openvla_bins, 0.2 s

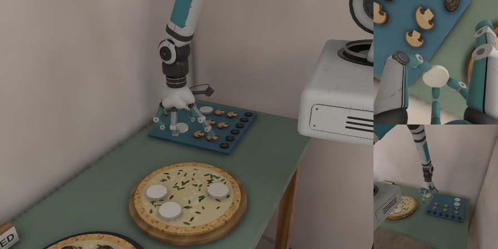R -23 14 1038, 5 88 47, -73 35 -58, 49, tips 0 -33 134, 106 -34 135, 19 26 133, -19 26 133, -104 -34 137. Base. Camera 574, -5 -88 -47

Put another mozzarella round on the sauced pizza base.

127 146 96 128 119 123 72 128 128 128 128 128 128 128 128 128 128 128 128 128 128 128 128 128 128
